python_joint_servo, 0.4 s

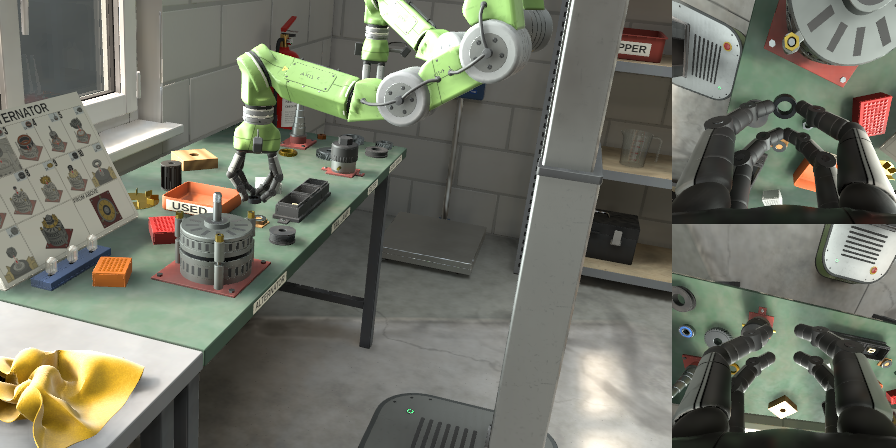R joints 34 -23 75 63 115 153 -22, 398 -413 241, 0 0 -100, -24 97 0, 23, tips 18 -19 146, 18 20 147, -18 19 146, -18 -19 147. L joints -8 -16 59 55 41 -121 -109, 480 144 122, 0 0 -100, 92 38 0, 22, tips 19 20 146, 18 -18 146, -18 -6 146, -18 5 146. Torso joints 783. Base. Camera -84 1470 614, 26 -90 -36, -95 -31 8
right.servo_j([0.596, -0.395, 1.303, 1.094, 2.014, 2.673, -0.390])
right.gripper.move(0.023)
right.move_thumb(0.018, -0.019, 0.146)
right.move_index(0.018, 0.020, 0.147)
right.move_middle(-0.018, 0.019, 0.146)
right.move_ring(-0.018, -0.019, 0.147)
left.servo_j([-0.131, -0.280, 1.030, 0.956, 0.723, -2.108, -1.895])
left.gripper.move(0.022)
left.move_thumb(0.019, 0.020, 0.146)
left.move_index(0.018, -0.018, 0.146)
left.move_middle(-0.018, -0.006, 0.146)
left.move_ring(-0.018, 0.005, 0.146)
torso.move(0.783)
base.move(0.000, 0.000, 0.000)

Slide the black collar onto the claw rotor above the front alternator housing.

right.move_thumb(0.018, -0.020, 0.146)
right.move_middle(-0.018, 0.018, 0.146)
left.servo_j([0.065, -0.303, 1.173, 0.960, 0.847, -2.312, -1.964])
left.gripper.move(0.007)
left.move_thumb(0.019, 0.009, 0.142)
left.move_index(0.018, -0.004, 0.141)
left.move_middle(-0.018, 0.010, 0.139)
left.move_ring(-0.018, -0.011, 0.139)
